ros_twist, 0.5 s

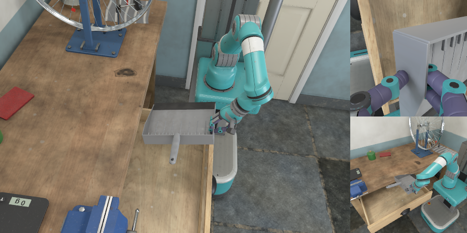R 487 -34 980, 0 -43 -90, -1 -90 43, 0, tips 0 -6 120, 10 5 123, -10 5 123. Camera 1222 -157 1846, -66 -2 -75, -11 99 8

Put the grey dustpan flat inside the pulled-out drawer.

twist: {linear: {x: 0.002, y: -0.003, z: -0.058}, angular: {x: 0.11, y: 0.04, z: 0.02}}
gripper: {position: 0.000}
thumb: {thumb_x: 0.000, thumb_y: -0.002, thumb_z: 0.002}
index: {index_x: 0.000, index_y: 0.000, index_z: -0.002}
middle: {middle_x: 0.000, middle_y: -0.002, middle_z: -0.002}
